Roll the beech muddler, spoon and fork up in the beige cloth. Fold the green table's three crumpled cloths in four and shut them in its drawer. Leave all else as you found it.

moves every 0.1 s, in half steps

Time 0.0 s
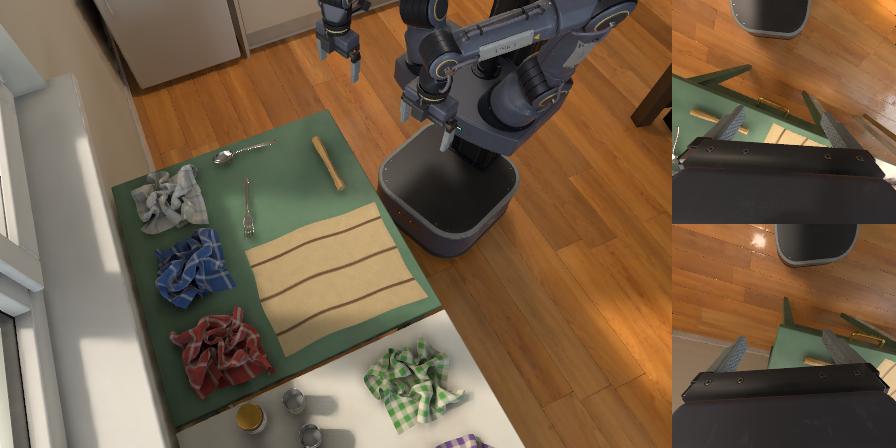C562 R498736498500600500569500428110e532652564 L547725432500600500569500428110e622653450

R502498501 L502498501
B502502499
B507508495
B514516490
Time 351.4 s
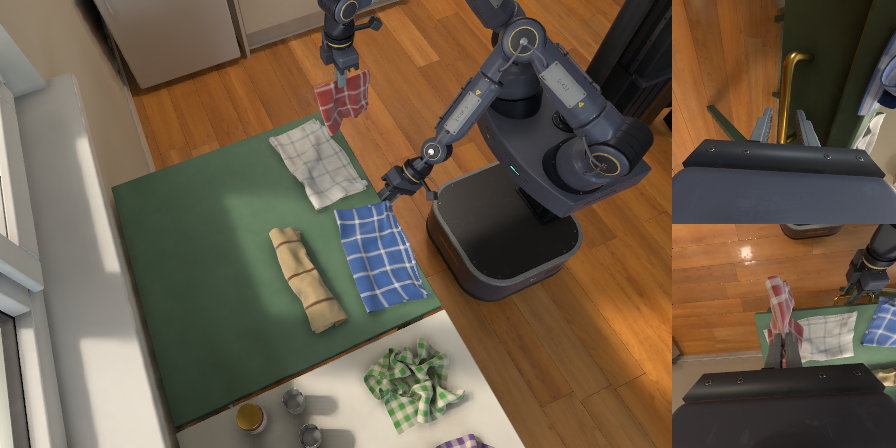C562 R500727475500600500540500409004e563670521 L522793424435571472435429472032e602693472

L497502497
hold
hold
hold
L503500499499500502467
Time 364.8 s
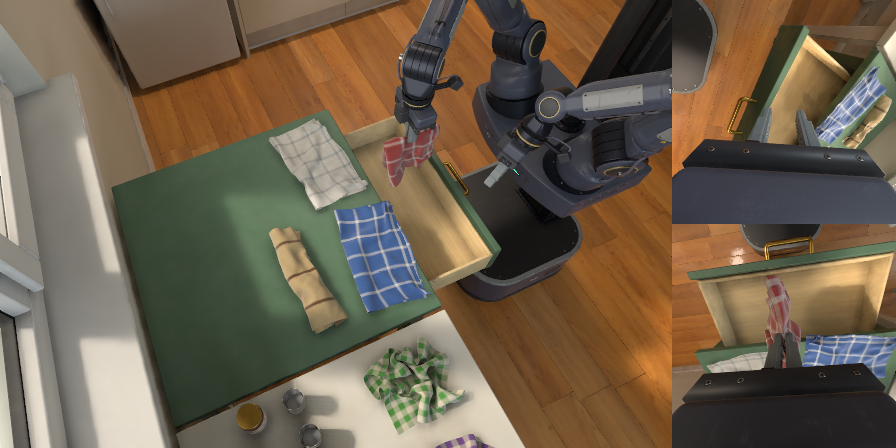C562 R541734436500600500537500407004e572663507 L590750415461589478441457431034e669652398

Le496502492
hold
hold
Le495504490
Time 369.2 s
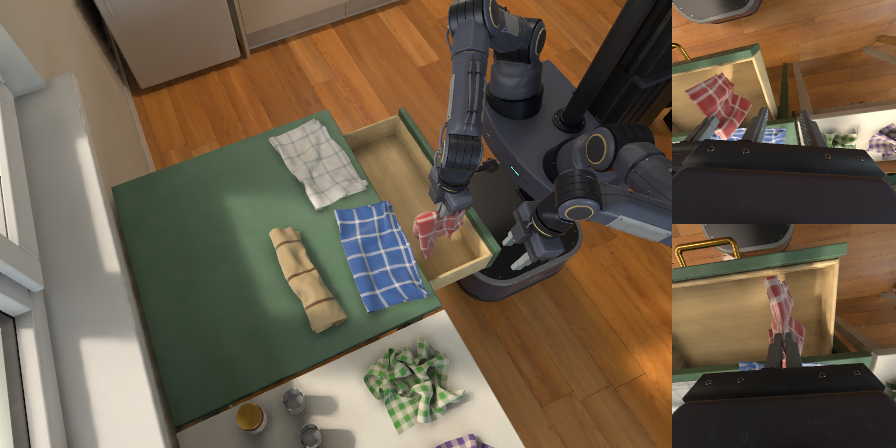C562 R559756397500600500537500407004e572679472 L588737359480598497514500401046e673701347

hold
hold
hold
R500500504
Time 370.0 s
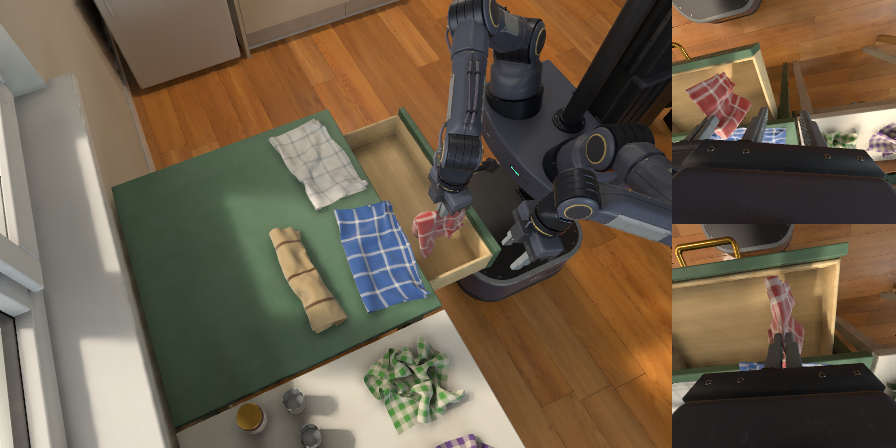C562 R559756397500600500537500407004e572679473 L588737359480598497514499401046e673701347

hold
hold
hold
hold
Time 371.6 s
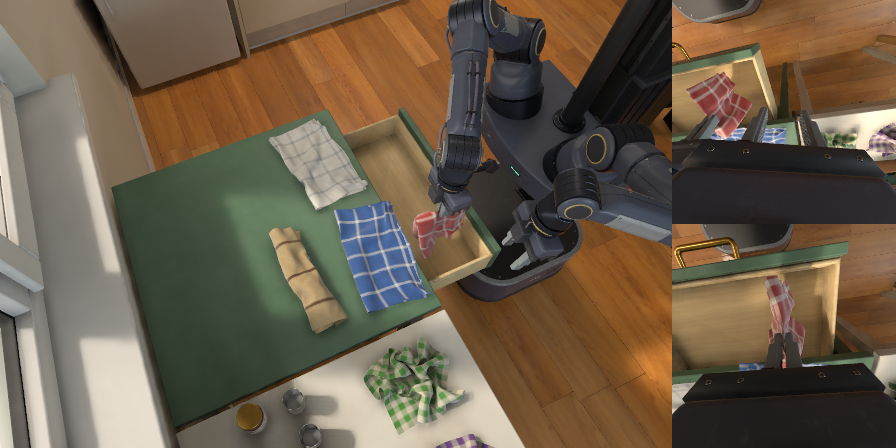C562 R559757397500600500536500407004e572679473 L588737359480598497514499401046e673701347

R499524504
R498532506e489514496
R499536508e485514499
R497536514
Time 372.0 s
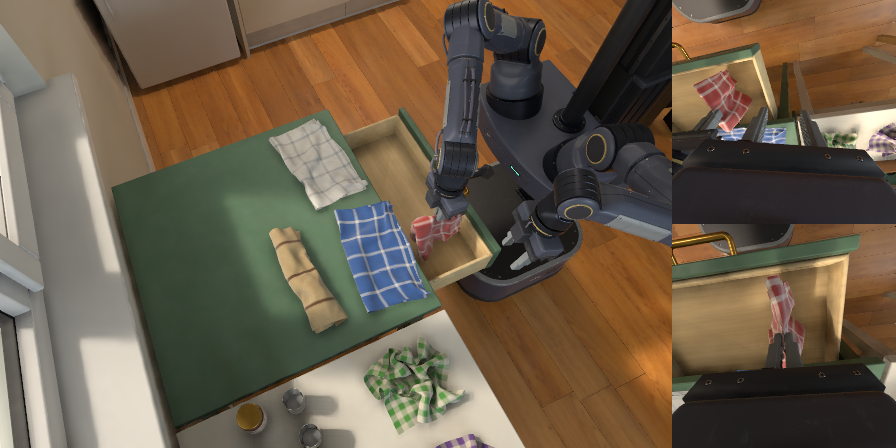C562 R559764398500600500536500407004e570681472 L588737359480598497514499401046e673701347

R496534518496500500500
R491532524492500499500
R490530528491500497500
R488528532491500497500
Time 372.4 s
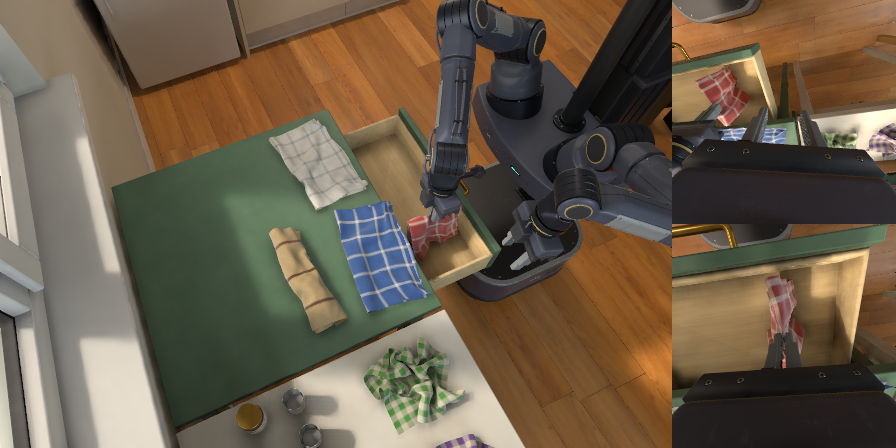C562 R557771403501600496536495407004e566681476 L588737359480598497514499401046e673701347

R489526530491500497500
R488522532489500496500
R488520532489500496500
R487522534489500496500
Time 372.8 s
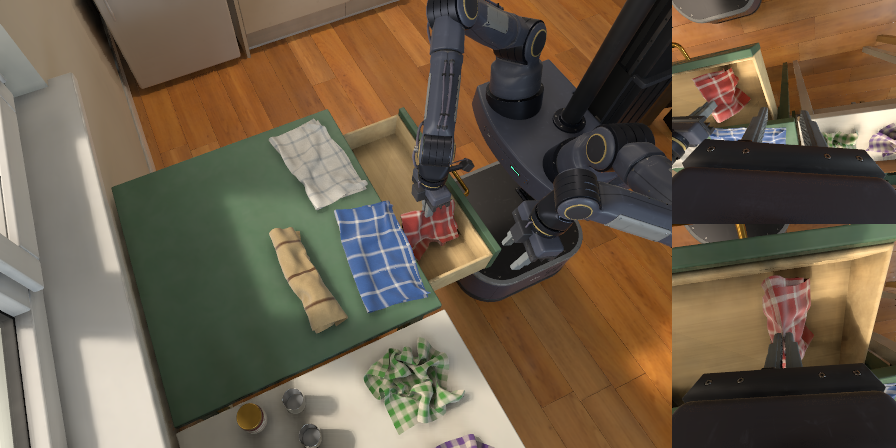C562 R554777409505599488536487408004e562681484 L588737359480598497514500401046e673701347

R487522534489500496500
R487524534487500495500
R488524532489500496500
R487524534489500496500
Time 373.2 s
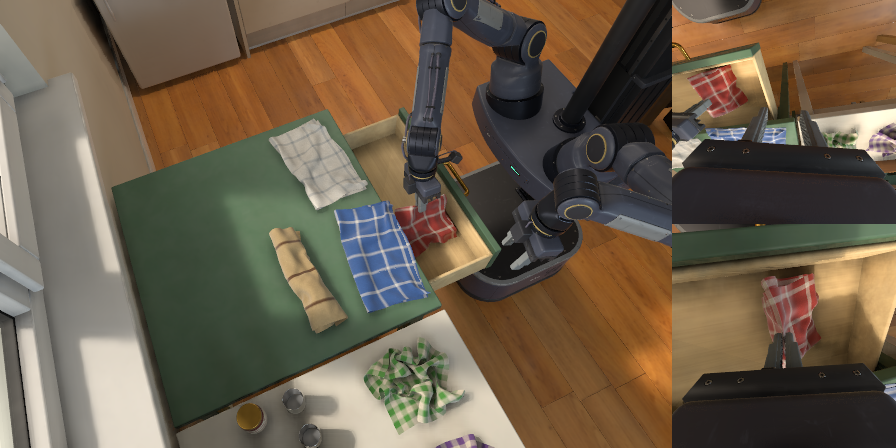C562 R551782415508598480536478409004e557682492 L588737359480598497514499401046e673701347

R488524532489500496500
R488524532489500496500
R488524532489500496500
R487524534489500496500
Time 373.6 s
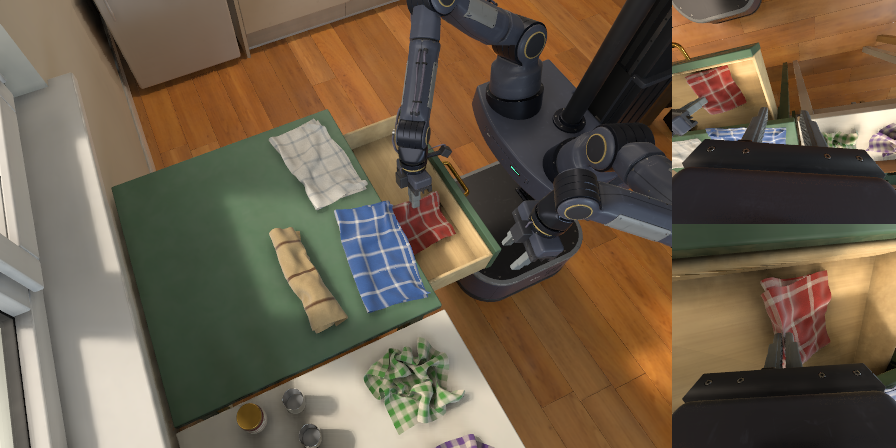C562 R548788422511595472535470411004e553684500 L588737359480598497514500401046e673701347

R488524532489500496500e478524543
R488524532489502496500e477526545
R487524534489500496500e478526547
R487520534488500498500e480526548
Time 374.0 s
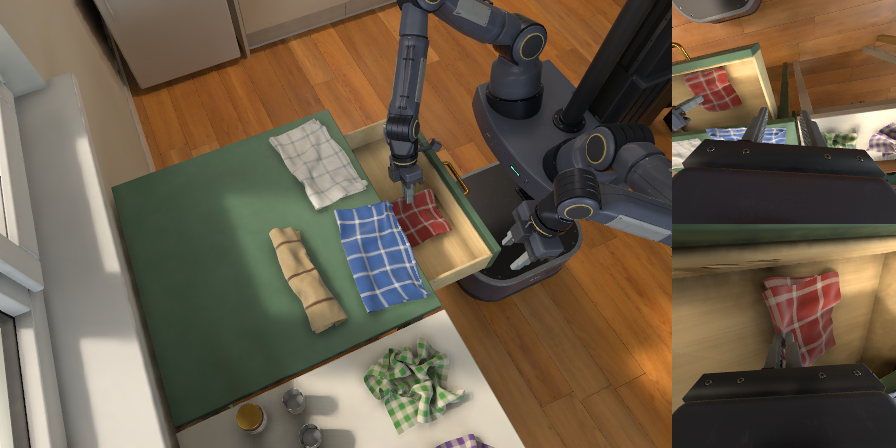C562 R545793428514592464533462414004e548689509 L588737359480598497514499401046e673701347

R487518534489500496500 Le497506497
R487514536489500496500
R487512534491500497500
R491508531493500497500
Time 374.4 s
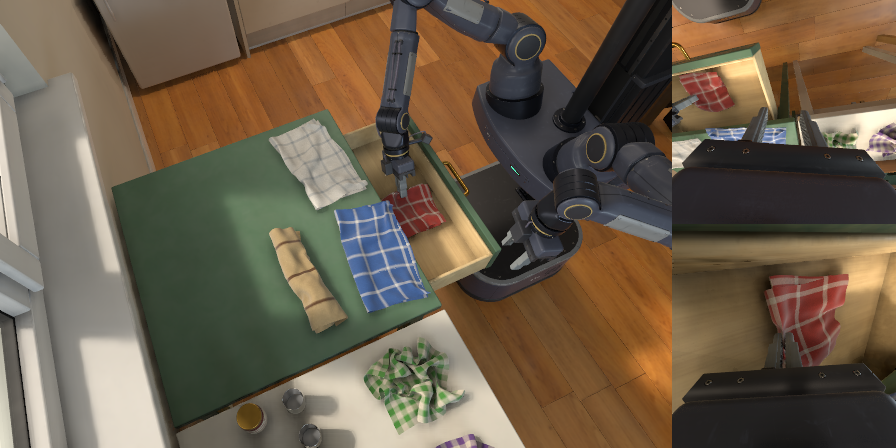C562 R542797436517589457532454417004e544695520 L588737359480598497514499401046e673702346

R493506525493500497500
R493504519
R496502511496500499500
hold
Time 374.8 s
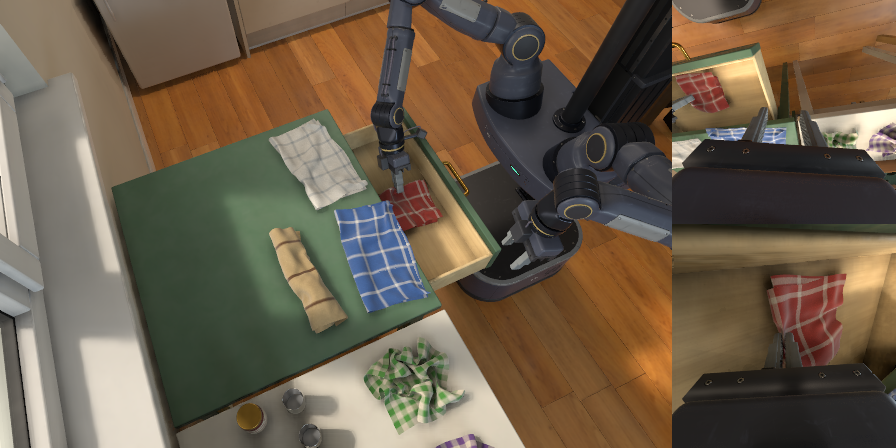C562 R540798439518587454532450419004e543698526 L588737359480598497514499401046e673702346

hold
R501498503
hold
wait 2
R499500504
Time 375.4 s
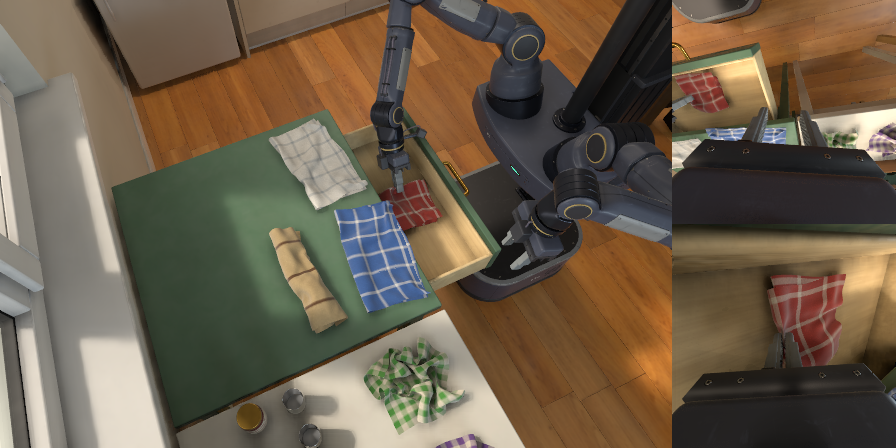C562 R540798440518587453531450419004e543698527 L588737359480598497514499401046e673702347

R497500509502500501500
R494498515
R494498521504500501500
R491500531504500501500
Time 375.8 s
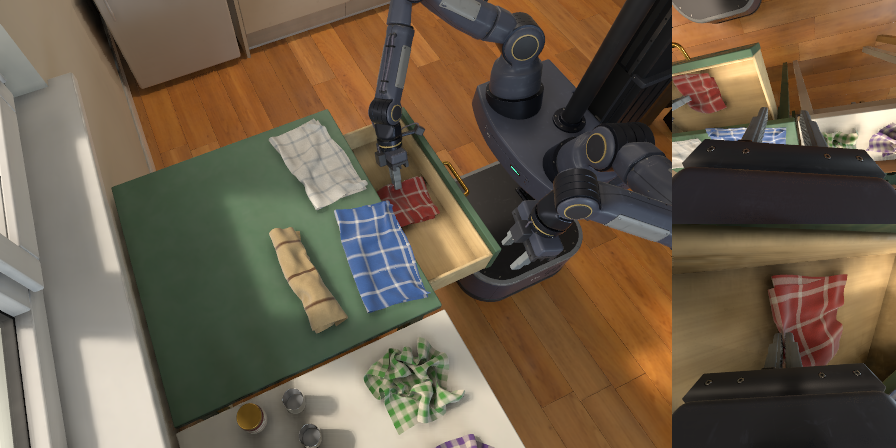C562 R539798443518588455532452418004e544697528 L588737359480598497514499401046e673702346

R487500536506500502500
R485500539507500503500
R485498539507500505500
R485498541509500503500
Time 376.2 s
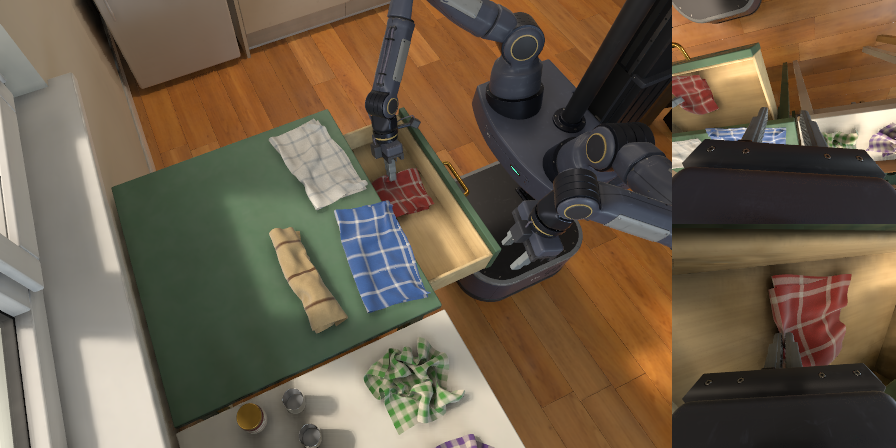C562 R535798451515590460533457416004e546695531 L588737359480598497514499401046e673702346

R485500541509500503500
R483500539511500504500
R485500539511500504500
R485498539513500505500
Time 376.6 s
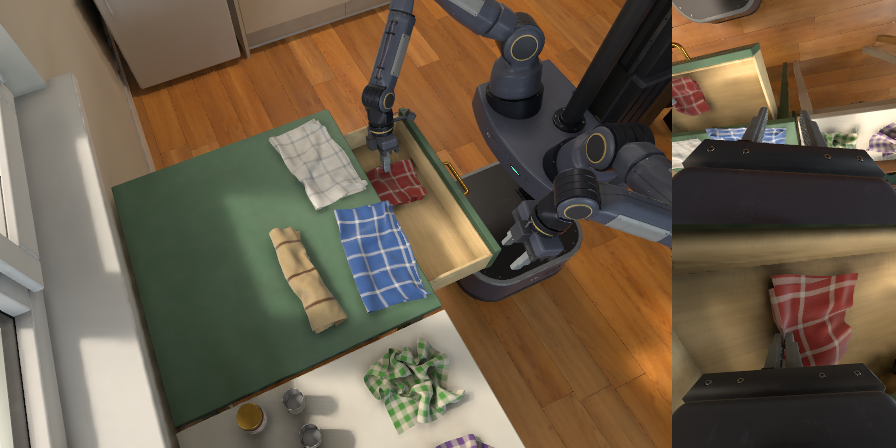C562 R532798458513593466534464413004e548692532 L588737359480598497514499401046e673702346

R487500542513500505500e508488501
R485500539515500506500e507488498
R486500537515500506500 L501498503
R488498532513500505500
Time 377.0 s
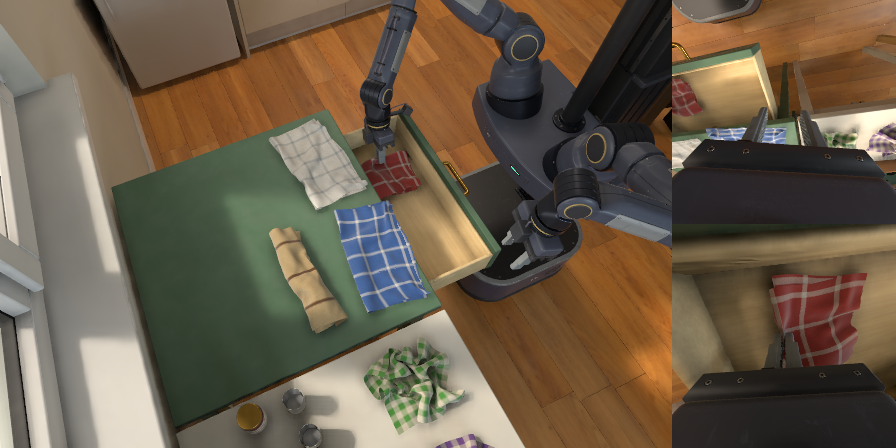C562 R528798467509597477535475410004e549688532 L588737359480598497514499401046e673702347

R490498526511500504500
R493498519509500503500
R498500512
R500500506502500501500
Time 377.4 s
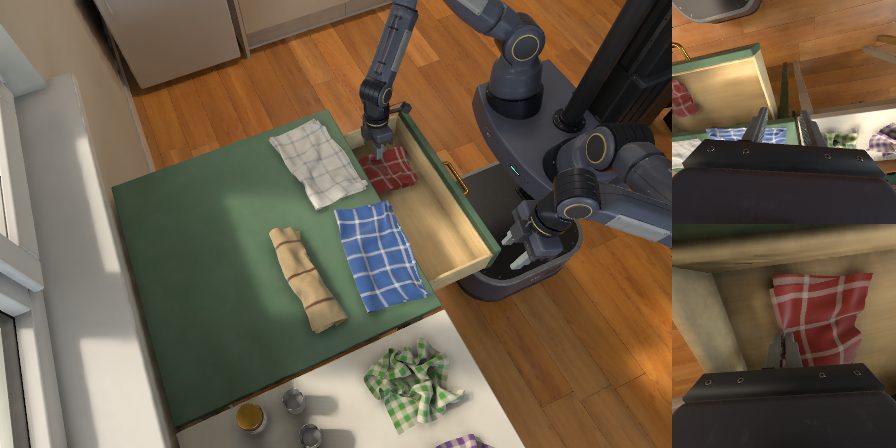C562 R526798471507598482536481409004e550686531 L588737359480598497514499401046e673702347

hold
R500498500
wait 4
R503500499
hold
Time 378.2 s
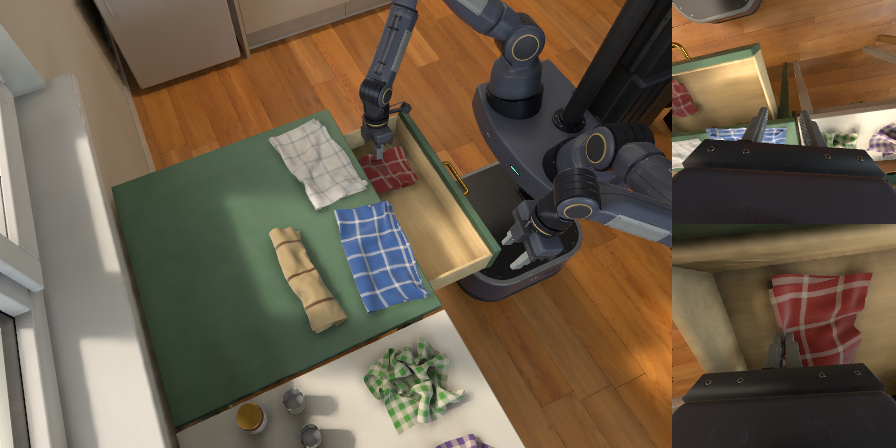C562 R526798470507598482536481409004e550686530 L588737359480598497514499401046e673702347

hold
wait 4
R500494500
R502486501502500501500
R502474501504500501500
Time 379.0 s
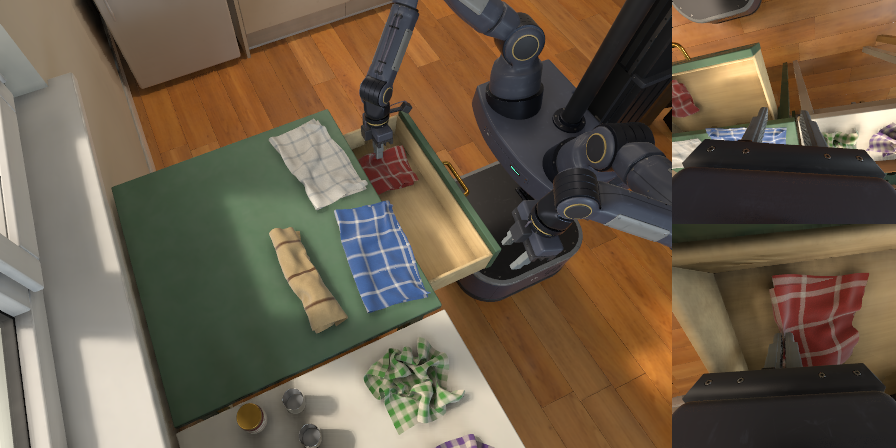C562 R526797470507598483536482408004e551686530 L588737359480598497514499401046e673702347

R504464501504500501500
R504452500506498502500
R503442499507498503500
R502436501507500503500
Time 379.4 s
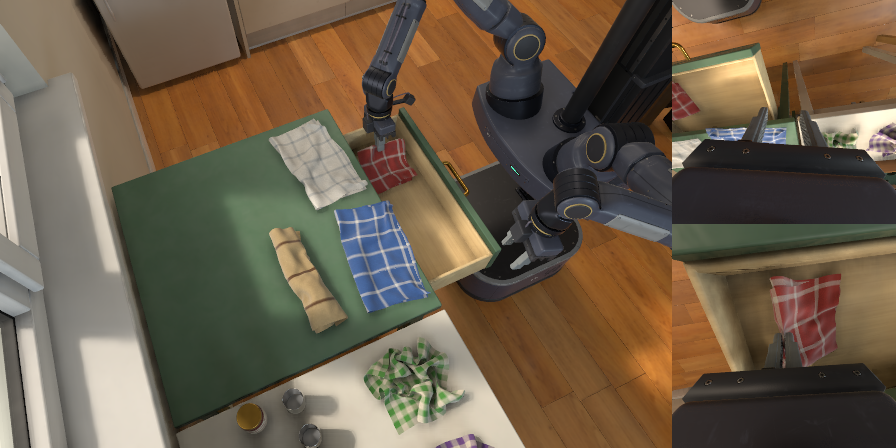C562 R527786470505599488537487408004e555679529 L588737359480598497514499401046e673702347

R501436503507500503500
R502434505509500503500
R500432506509500503500
R498432512509500503500
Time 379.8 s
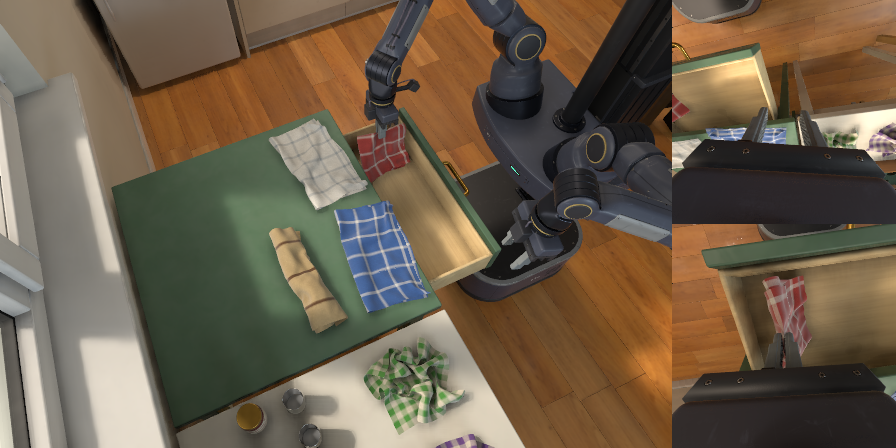C562 R527773471502600493537493407004e562672529 L588737359480598497514499401046e673702347

R496432518509500503500e527478508
R494438521507500503500
R493442525507500503500
R491448529
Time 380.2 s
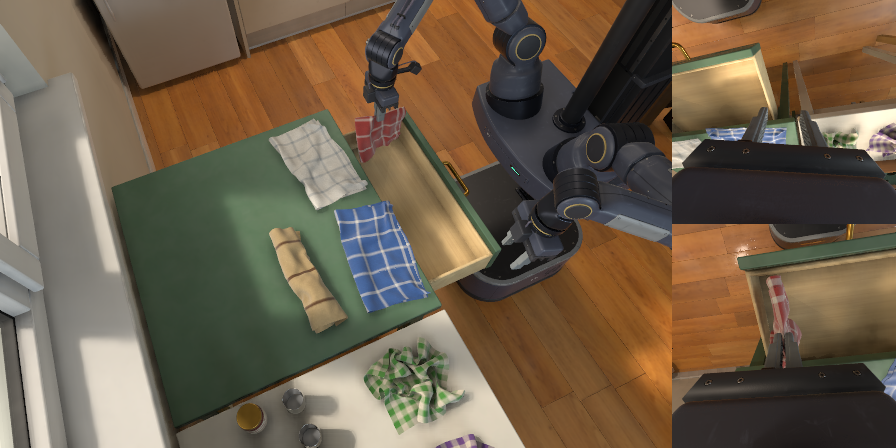C562 R525758476499600500537500407004e568667531 L588737359480598497514499401046e673702347

R489456534
R483462545
R480464554
R478474560
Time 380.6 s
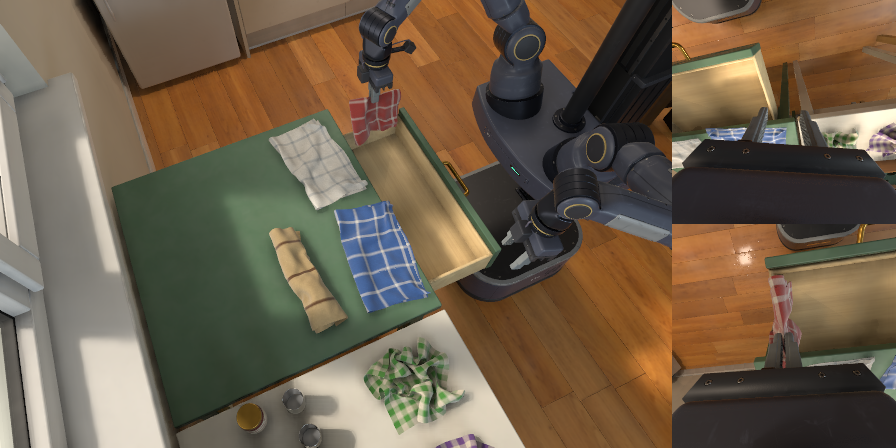C562 R521750485500600500537500407004e574664536 L588737359480598497514499401046e673702347

R477486562
R475498567
R475508567
R478516558
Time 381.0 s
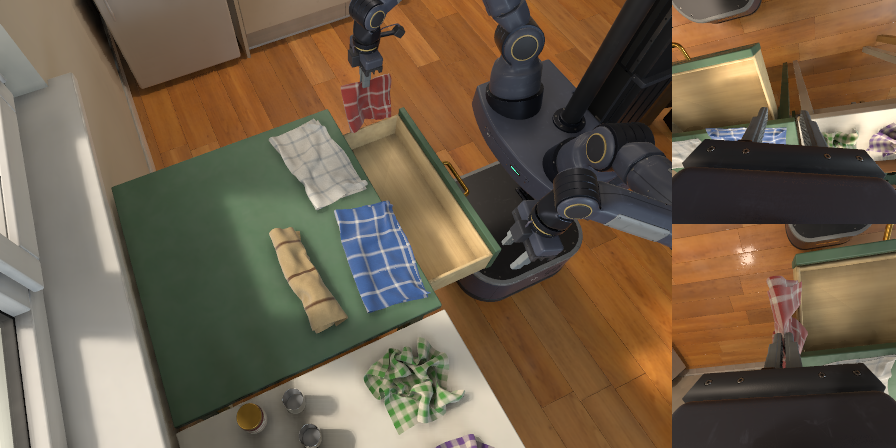C562 R515751499500600500537500407004e576664540 L588737360480598497514499401046e673702347

R483522547502500501500
R490528528504500501500
R496534516506500502500
R500536506506500502500
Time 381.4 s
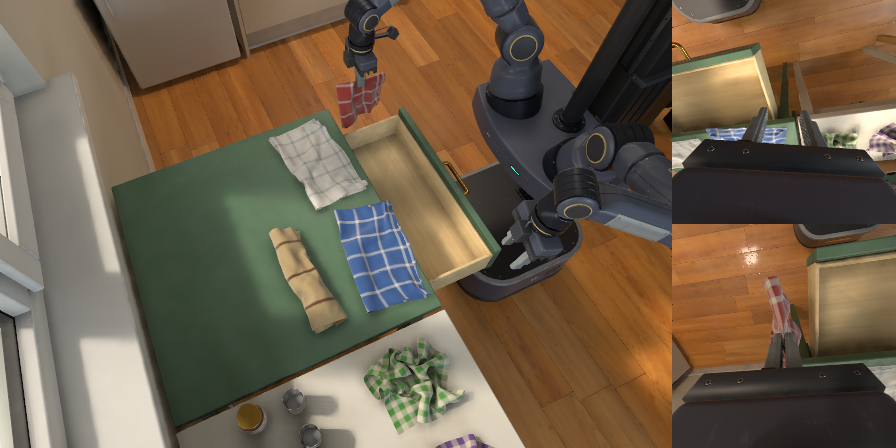C562 R513758504499600503537503407004e574665541 L588737360480598497514499401046e673702347

R501532503506500502500
R499522502
R499514502e490508503
R501506503501500503500e494506504
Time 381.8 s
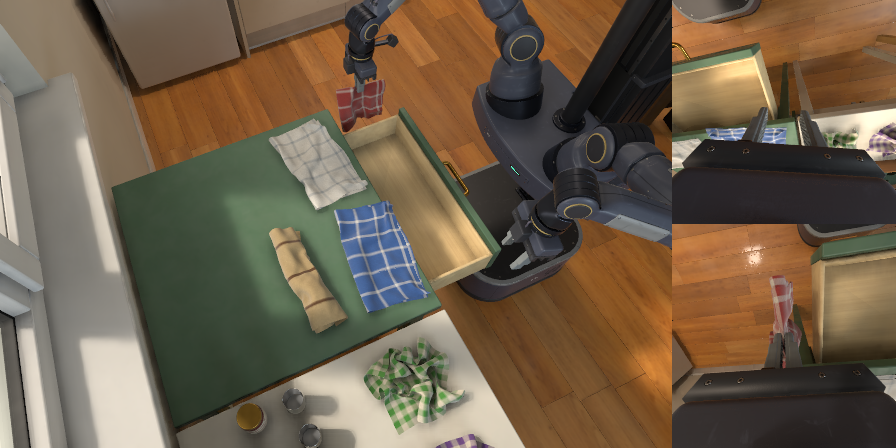C562 R513762504498600505537505407004e571667541 L588737360480598497514499401046e673702347

hold
R503498499500500500500
R502498501
hold
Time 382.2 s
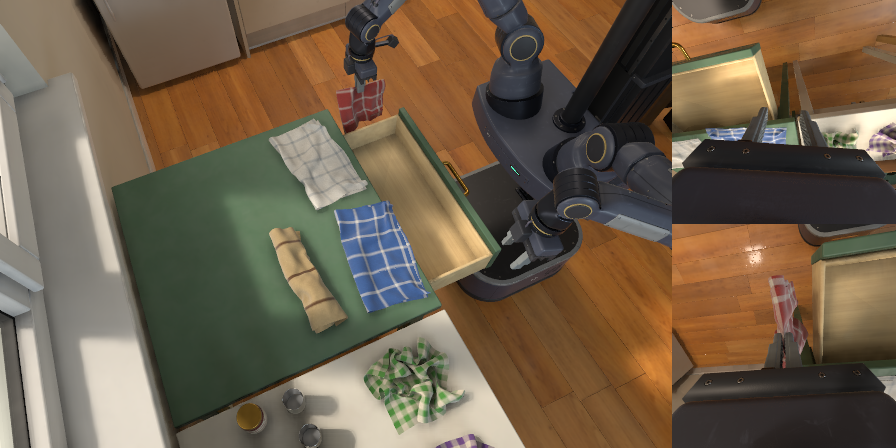C562 R513762504498600505537505407004e571667541 L588737360480598497514499401046e673702347

hold
hold
hold
hold
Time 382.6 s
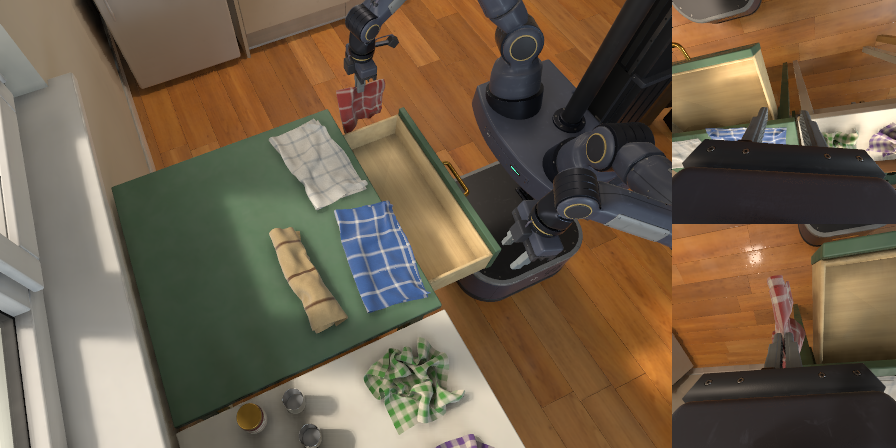C562 R513762504498600505537505407004e571667541 L588737360480598497514499401046e673702347

hold
hold
hold
hold
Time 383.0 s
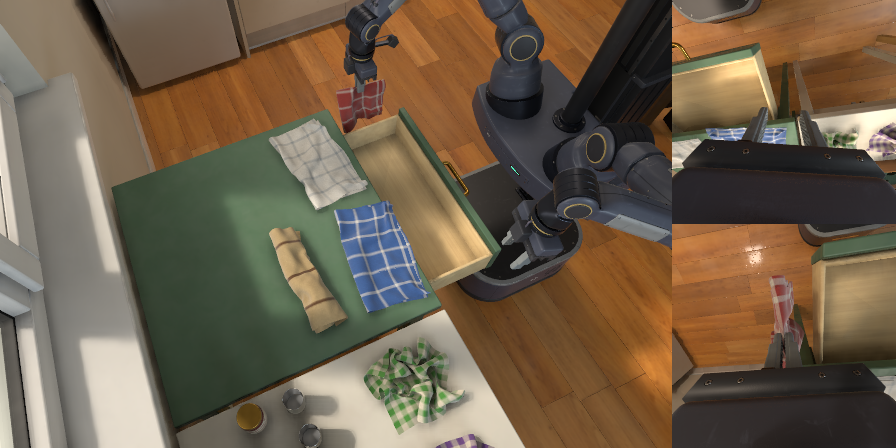C562 R513762504498600505537505407004e571667541 L588737360480598497514499401046e673702347

hold
hold
hold
hold
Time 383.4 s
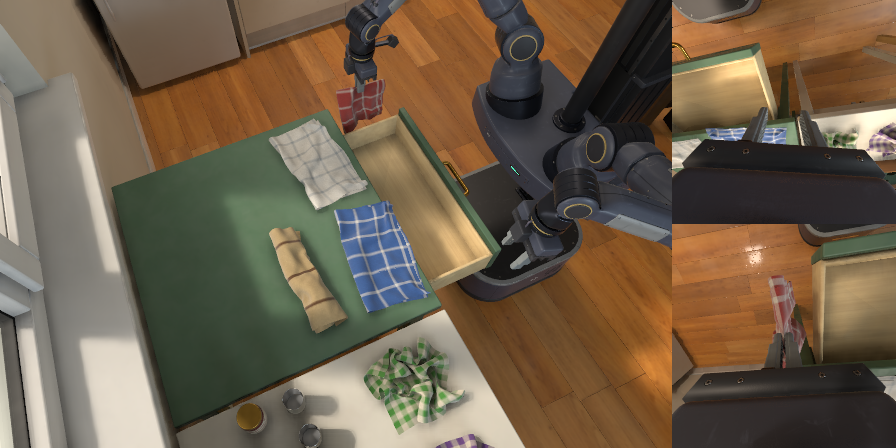C562 R513762504498600505537505407004e571667541 L588737360480598497514499401046e673702347

hold
hold
hold
hold
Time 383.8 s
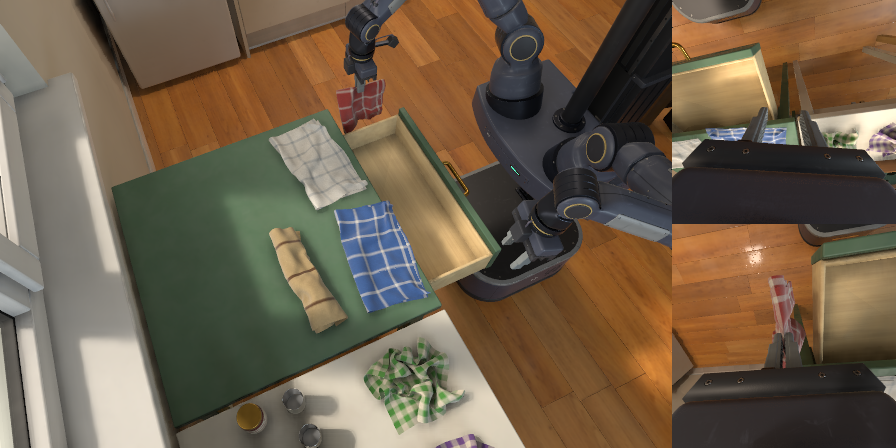C562 R513762504498600505537505407004e571667541 L588737360480598497514499401046e673702347

hold
hold
hold
hold
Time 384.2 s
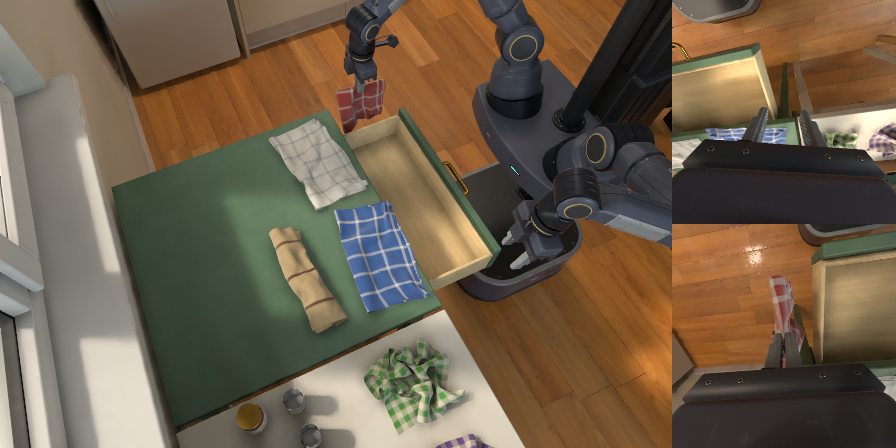C562 R513762504498600505537505407004e571667541 L588737360480598497514499401046e673702347

hold
hold
hold
hold
R503500499
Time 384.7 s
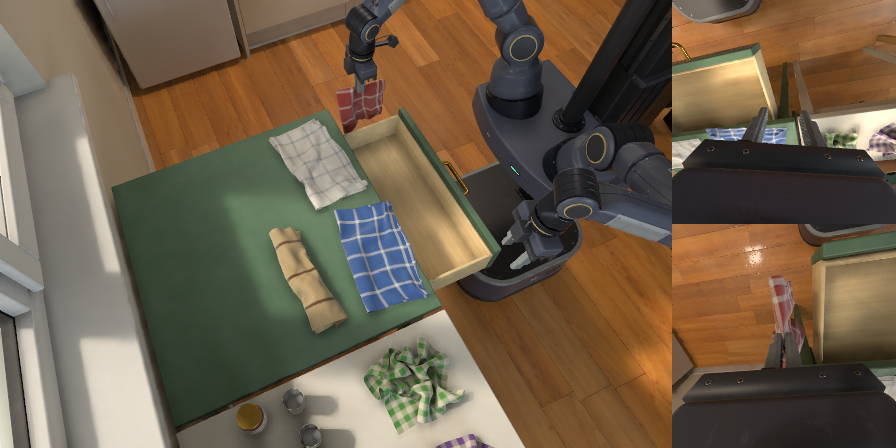C562 R513762504498600505537505407004e571667541 L588737360480598497514499401046e673702347

R504504495
R506508489502498501500
R506512483
R508514478504496501500
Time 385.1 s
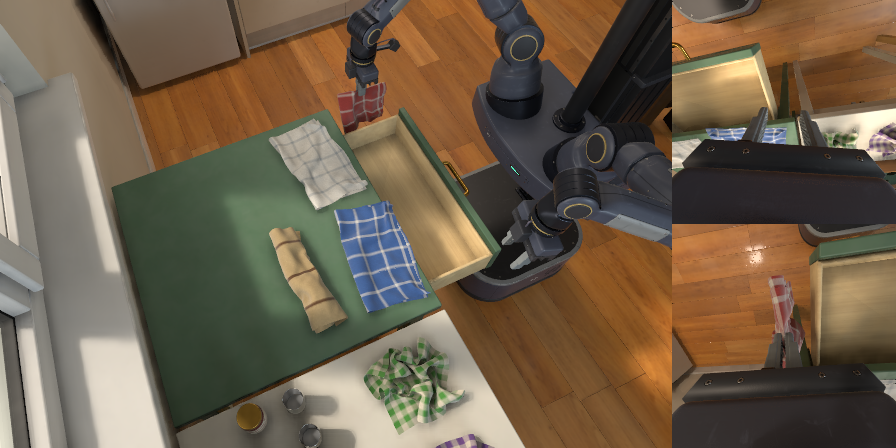C562 R513764503498600506538506408004e570668540 L588737360480598497514499401046e673702347

R512518474504496501500
R513518471506498502500
R513518471506498502500
R514518469506498502500
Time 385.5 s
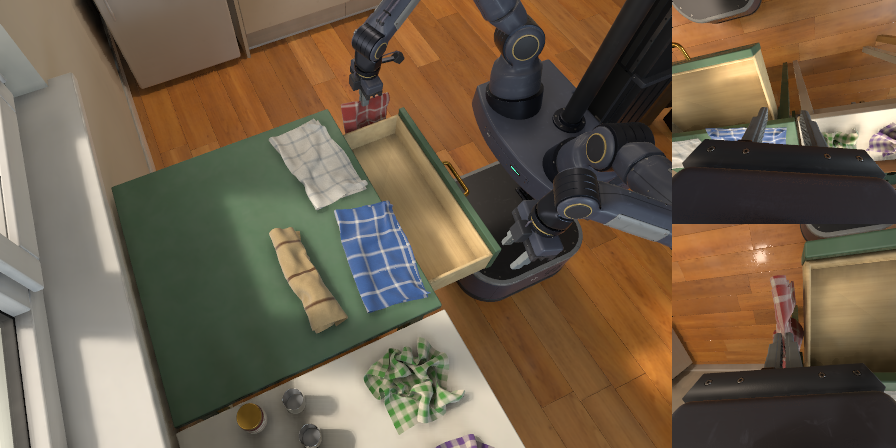C562 R516768496496599510540510409004e567669536 L588737359480598497514499401046e673702347

R514516469507500503500
R514514469507500503500
R514512469509500505500
R514514469509500505500
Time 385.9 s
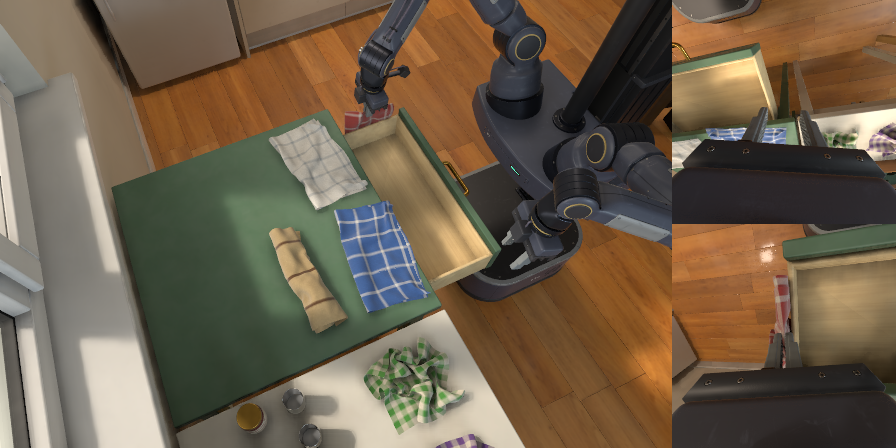C562 R518771490494599514540515410004e564670530 L588737359480598497514499401046e673702347

R514514469509500503500
R514514469509500503500
R513514471509500503500
R514516469509500503500
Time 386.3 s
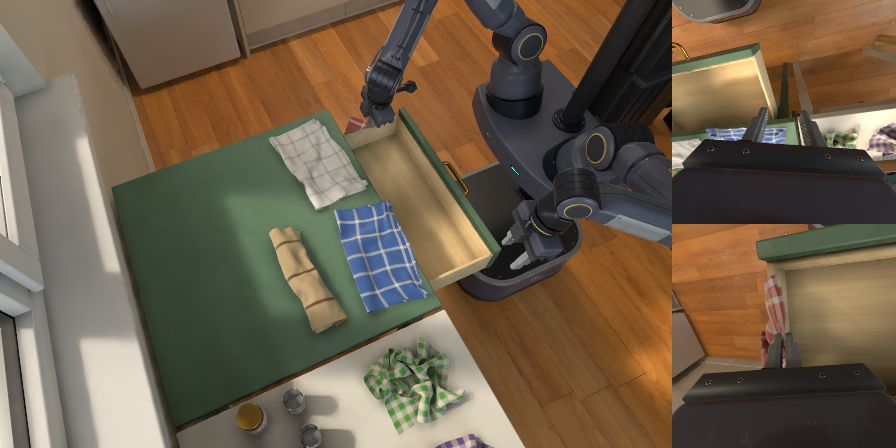C562 R522775482491597522539524411004e561671522 L588737359480598497514499401046e673702347

R512516468509500505500
R513516471509500505500
R513518471509500503500
R513518471509500503500e482520461
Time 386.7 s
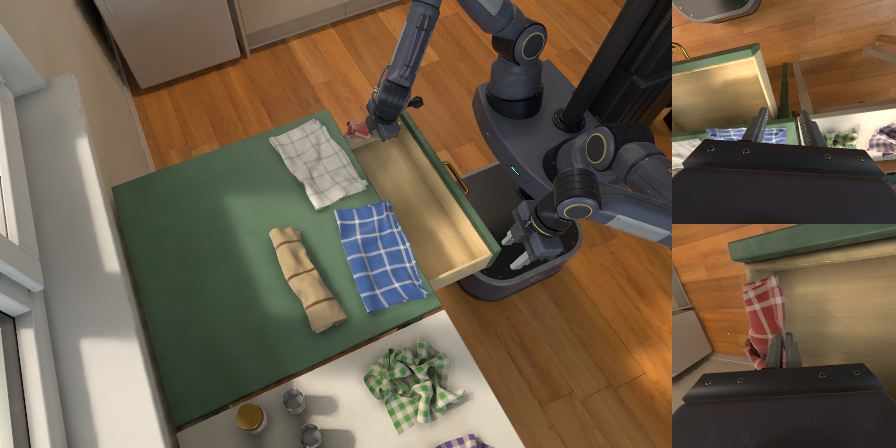C562 R524779475488595529538532413004e559674513 L588737359480598497514499401046e673702347

R513520471509500503500
R514522475509500503500
R512524474507500503500
R512524474507500505500
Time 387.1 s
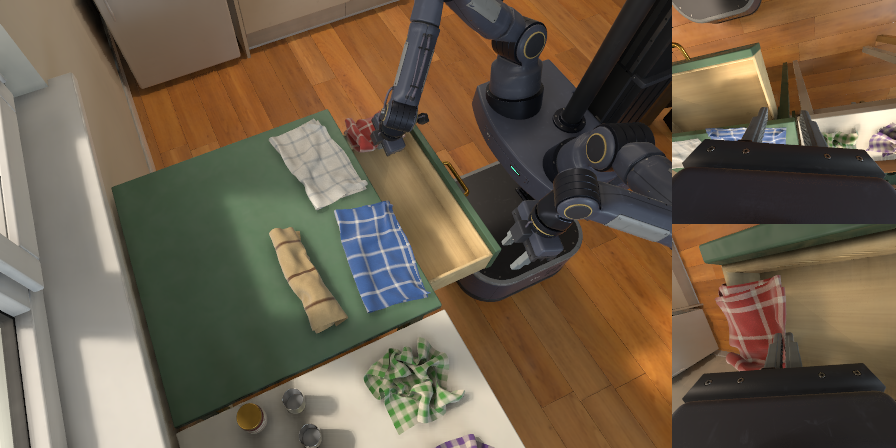C562 R527784469485592535537538415004e556678504 L588737359480598497514499401046e673702347

R512524474507500505500
R512524474507500503500
R512524474507500503500
R514526475507500503500
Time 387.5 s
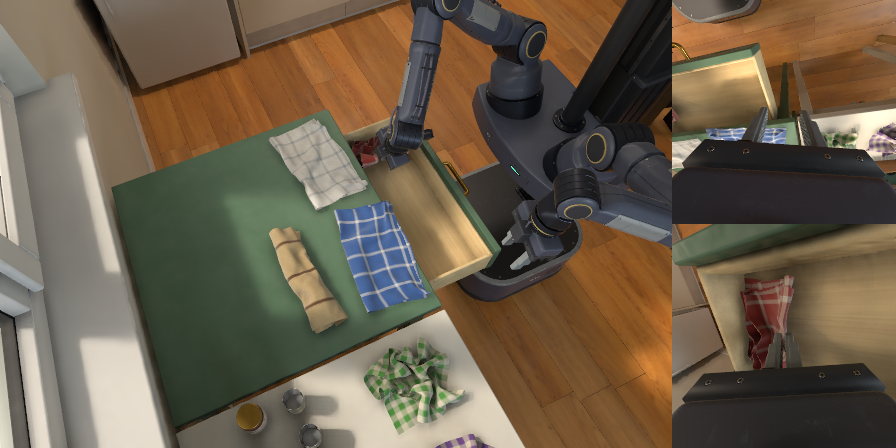C562 R529789463483590541536544418004e555683495 L588737359480598497514499401046e673702347

R514526475507500503500
R512524474507498505500
R512522473505498504500
R513518471
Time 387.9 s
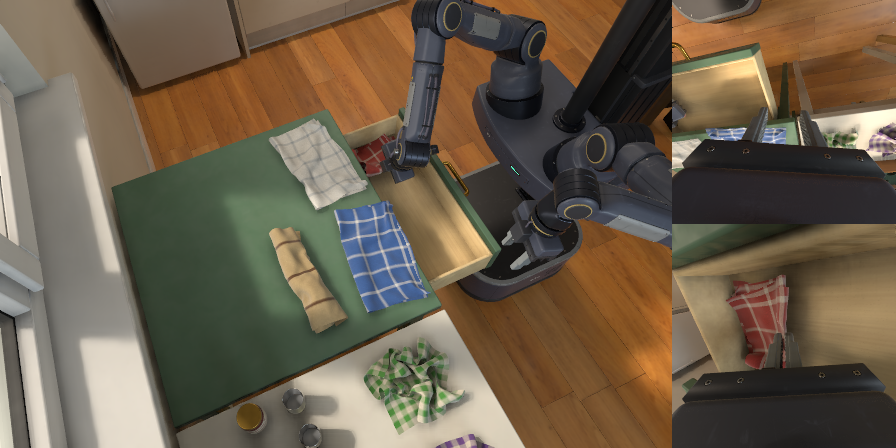C562 R532794458480587545535549420004e555688485 L588737359480598497514499401046e673702347

R512514473
R512510474500500500500
R512508479
R507504486
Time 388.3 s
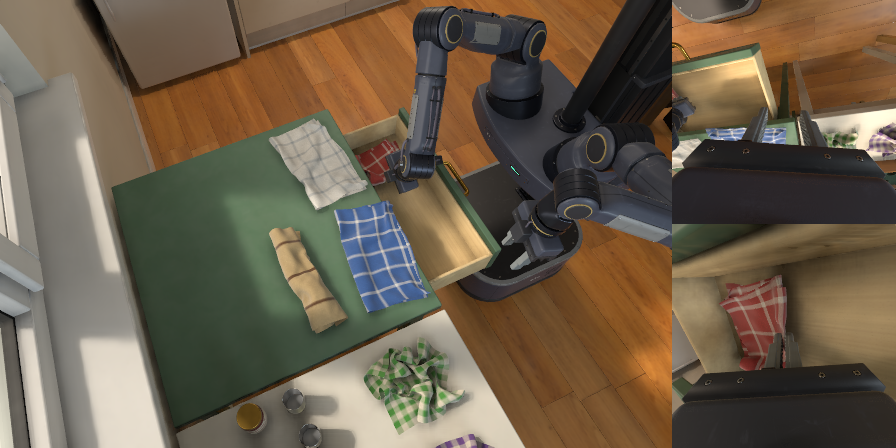C562 R534797452480587546535550421004e556691480 L588737359480598497514499401046e673702347

R505502491
hold
hold
hold
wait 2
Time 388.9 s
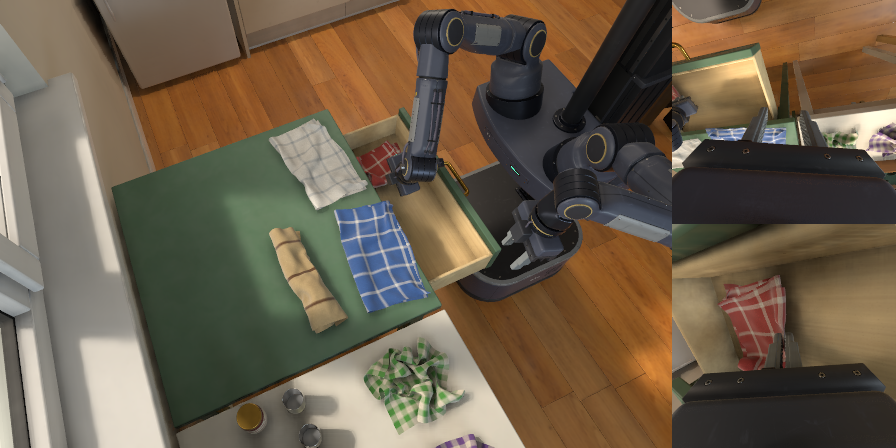C562 R535798450480587546535550421004e556692479 L588737359480598497514499401046e673702347

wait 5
R500500500
hold
R503500499500502500500
hold
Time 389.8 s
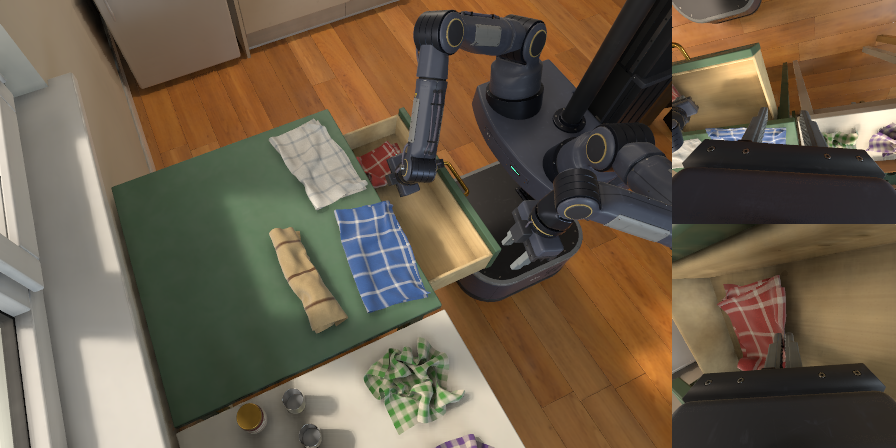C562 R535798450481587546534550420004e556692478 L588737359480598497514499401046e673702347

R502500501
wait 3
R499500502500500500516
hold
hold
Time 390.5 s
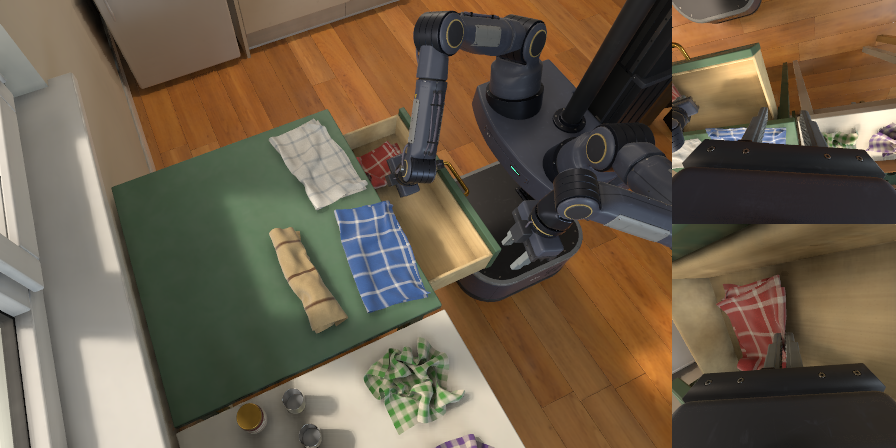C562 R535798450481587546534550420012e556693478 L588737359480598497514499401046e673702347

R501498503
hold
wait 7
R502500501
R503500499496500499500
